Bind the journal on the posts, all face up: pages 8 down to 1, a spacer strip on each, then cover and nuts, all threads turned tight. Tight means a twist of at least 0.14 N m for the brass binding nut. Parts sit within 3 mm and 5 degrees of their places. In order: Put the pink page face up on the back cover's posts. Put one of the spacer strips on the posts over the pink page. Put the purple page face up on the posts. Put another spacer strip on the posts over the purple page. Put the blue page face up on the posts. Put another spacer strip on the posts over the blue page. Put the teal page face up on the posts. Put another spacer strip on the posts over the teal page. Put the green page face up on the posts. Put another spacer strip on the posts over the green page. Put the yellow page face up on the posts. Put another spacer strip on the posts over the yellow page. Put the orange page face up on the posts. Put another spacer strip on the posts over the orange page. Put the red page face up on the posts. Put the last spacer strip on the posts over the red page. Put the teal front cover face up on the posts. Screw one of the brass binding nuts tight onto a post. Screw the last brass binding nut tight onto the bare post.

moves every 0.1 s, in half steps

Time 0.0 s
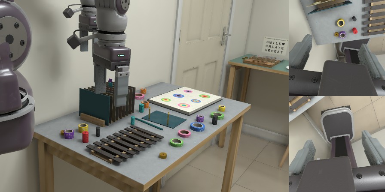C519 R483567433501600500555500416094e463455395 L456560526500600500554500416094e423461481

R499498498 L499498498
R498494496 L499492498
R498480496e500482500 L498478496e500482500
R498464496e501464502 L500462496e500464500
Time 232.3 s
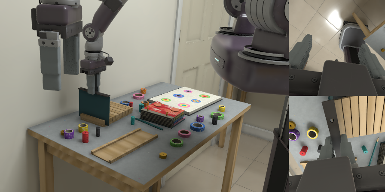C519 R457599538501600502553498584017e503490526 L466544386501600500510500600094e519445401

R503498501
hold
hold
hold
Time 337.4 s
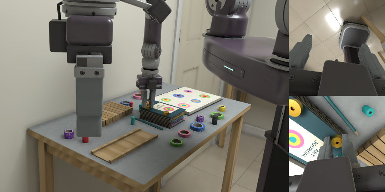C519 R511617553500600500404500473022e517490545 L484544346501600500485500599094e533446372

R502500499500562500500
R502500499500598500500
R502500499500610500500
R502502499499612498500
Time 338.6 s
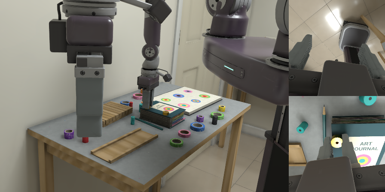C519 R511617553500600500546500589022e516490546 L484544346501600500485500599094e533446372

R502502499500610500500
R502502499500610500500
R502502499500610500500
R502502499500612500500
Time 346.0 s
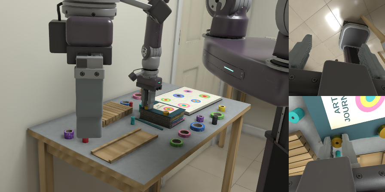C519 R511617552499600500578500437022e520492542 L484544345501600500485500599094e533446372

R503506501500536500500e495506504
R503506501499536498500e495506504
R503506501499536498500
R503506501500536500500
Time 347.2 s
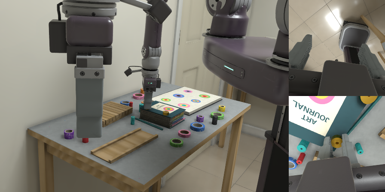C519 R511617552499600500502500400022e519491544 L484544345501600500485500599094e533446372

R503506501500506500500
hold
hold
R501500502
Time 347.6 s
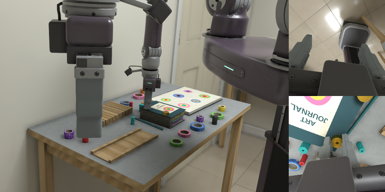C519 R511617553499600500499500400022e519491544 L484544345501600500485500599094e533446372

hold
hold
hold
R502498499500500500500
hold
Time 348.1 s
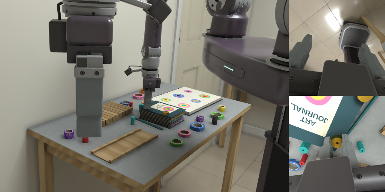C519 R511617553499600500499500400022e519491544 L484544346501600500485500599094e533446372

hold
hold
hold
R502498499500500500511
hold
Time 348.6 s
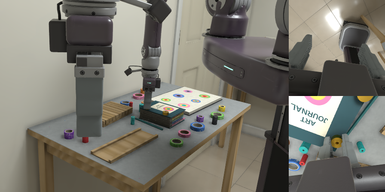C519 R511617553499600500499500400032e518491544 L484544346501600500485500599094e533446372

hold
hold
R504500498500474500500
R504502498500430500500
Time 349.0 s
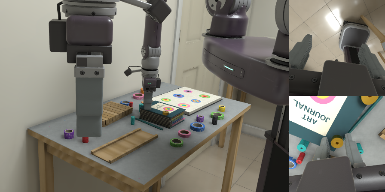C519 R511617553500600500514500401033e518491544 L484544346501600500485500599094e533446372

R504500498500402500500
R502496499500392500500e509500487 Le500500500
R502494499501418502500
R503496496499462503500
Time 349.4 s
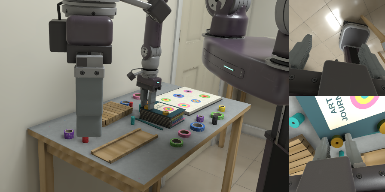C519 R511617553500600500572500430033e520491543 L484544346501600500485500599094e533446372

R504498498498490501480
hold
R502500499
hold
R502502499
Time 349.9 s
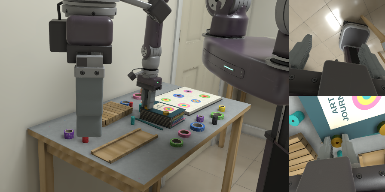C519 R511617553499600500573500432022e520491542 L484544346501600500485500599094e533446372

R502504499
R502506499
hold
hold
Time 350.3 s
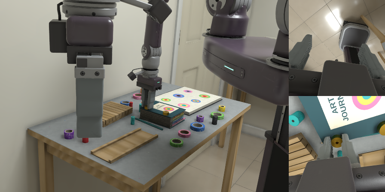C519 R511617553499600500573500432022e520492542 L484544345501600500485500599094e533446372

R502506499500516500500
R502506499500532500500
R502506499500538500500
R502506499500538500500
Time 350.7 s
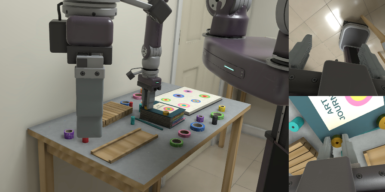C519 R511617553499600500559501419022e520491543 L484544346501600500485500599094e533446372

R502506499499538498500
R502506499499538498500e496506502 Le500500500
R502506499500538500500
R502506499500538500500
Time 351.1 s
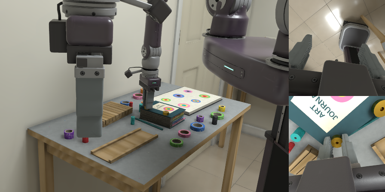C519 R511617553499600500535500406022e519491544 L484544346501600500485500599094e533446372

R502506499500538500500
R502506499500538500500
R502506499499538498500
R502506499499534498500
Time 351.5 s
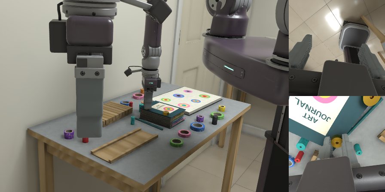C519 R511617553500600500507500400022e518491545 L484544346501600500485500599094e533446372

R502506499500522500500
hold
hold
hold
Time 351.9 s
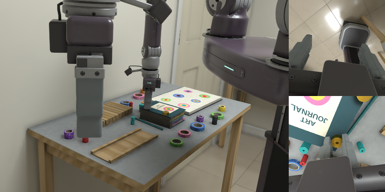C519 R511617553500600500498500400022e518491545 L484544346501600500485500599094e533446372

R501500502
hold
hold
hold
R502498499
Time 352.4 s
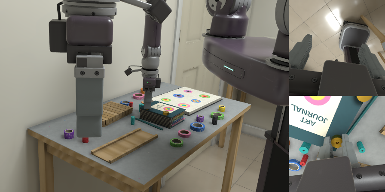C519 R511617553500600500498500400022e518491545 L484544346501600500485500599094e533446372

hold
hold
hold
R502498499500500500511
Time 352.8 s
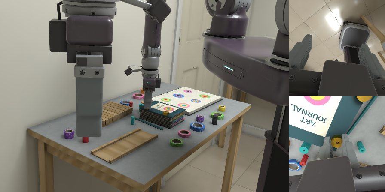C519 R511617553500600500498500400022e518491545 L484544346501600500485500599094e533446372

hold
hold
hold
hold
R502500499500474500500
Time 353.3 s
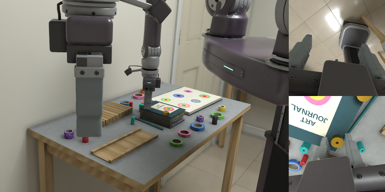C519 R511617553500600500500500400033e517491545 L484544346501600500485500599094e533446372

R502502499500434500500
R502500499501410502500e512506488 Le500500500
R503498496499404503500
R504496498498428501500
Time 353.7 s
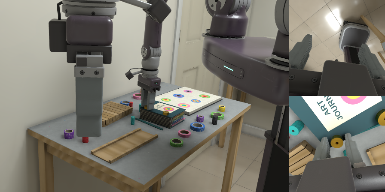C519 R511617552500600500561500420033e519491543 L484544346501600500485500599094e533446372

R502496499500466500480
hold
hold
hold
hold
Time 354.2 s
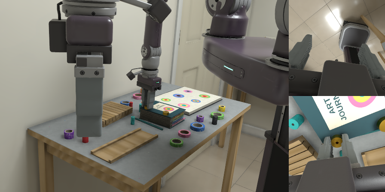C519 R511617553500600500567500426022e519491543 L484544346501600500485500599094e533446372

R502502499
R502504499
R502506499
hold
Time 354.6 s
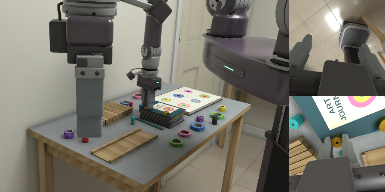C519 R511617553500600500567500425022e519491543 L484544345500600500485500599094e533446372

hold
R502506499500516500500
R502506499500532500500
R502506499500536500500
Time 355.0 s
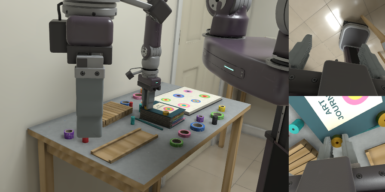C519 R511617553500600500555500416022e519491544 L484544346501600500485500599094e533446372

R502506499500536500500
R502506499500538500500
R502506499500538500500
R502506499500538500500
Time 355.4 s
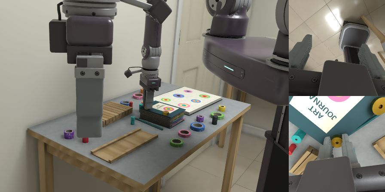C519 R511617553499600500530500405022e518491544 L484544346501600500485500599094e533446372

R502506499500538500500
R502506499500538500500
R502506499500538500500
R502506499500538500500
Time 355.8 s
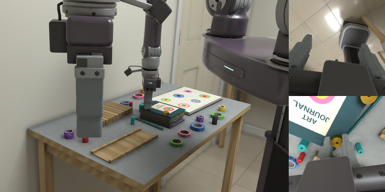C519 R511617553499600500502500400022e518491545 L484544346501600500485500599094e533446372

R502506499500536500500
R502506499499522498500
hold
R502506499500502500500
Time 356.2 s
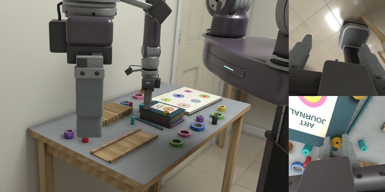C519 R511617553500600500489500401022e517491546 L484544346501600500485500599094e533446372

hold
hold
R502498499
hold
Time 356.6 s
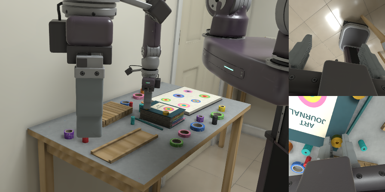C519 R511617552500600500489500401022e517491545 L484544346501600500485500599094e533446372

hold
hold
R503500501500500500511
hold
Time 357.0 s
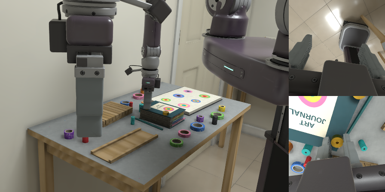C519 R511617553500600500489500401033e517491545 L484544346501600500485500599094e533446372

R502500499
hold
R502498499500498500500
R502498499500464500500
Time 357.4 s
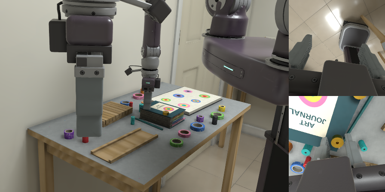C519 R511617553500600500493500400033e517491546 L484544346501600500485500599094e533446372

R502500499499420503500
R501500497499398503500
R504496498501396502500
R504496498500428500500
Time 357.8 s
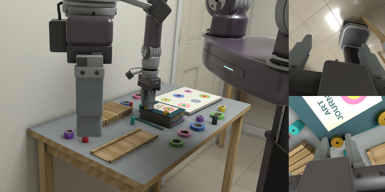C519 R511617552500600500561500421033e519491544 L484544346501600500485500599094e533446372

R502498499500472500480
hold
R500498500500500500500
hold
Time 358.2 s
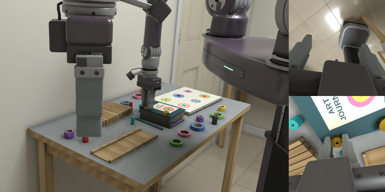C519 R511617553500600500566500424022e519491544 L484544346501600500485500599094e533446372

hold
R502502499
R502504499
hold
hold
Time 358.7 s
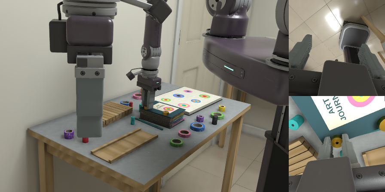C519 R511617552500600500565500424022e519491544 L484544346500600500485500599094e533446372

R502506499500516500500
R502506499500532500500
R502506499500536500500
R502506499500538500500
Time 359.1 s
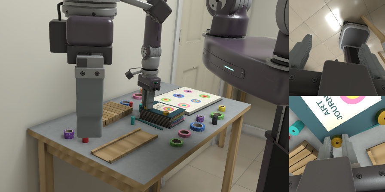C519 R511617552499600500551501414022e518491544 L484544345500600500485500599094e533446372

R502506499500538500500
R502506499500538500500
R502506499500538500500
R502506499500538500500
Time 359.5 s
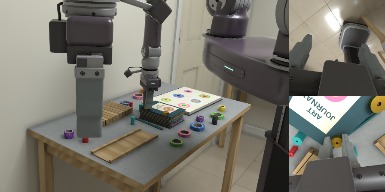C519 R511617553499600501525501403022e518491545 L484544346501600500485500599094e533446372

R502506499498538501500
R502506499497538499500
R502506499499538498500
R502506499500536500500
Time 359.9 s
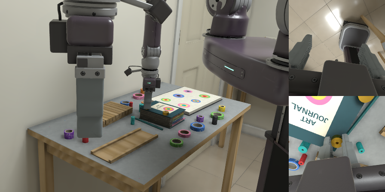C519 R511617553500600500497500400022e517491545 L484544345500600500485500599094e533446372

R502506499500522500500
hold
hold
hold
R501500502500500500500
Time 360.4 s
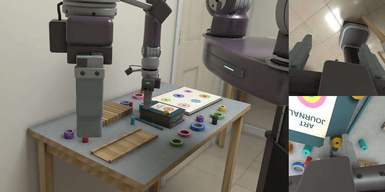C519 R511617553500600500488500401022e517491545 L484544346501600500485500599094e533446372

hold
hold
R502500499
R502498499
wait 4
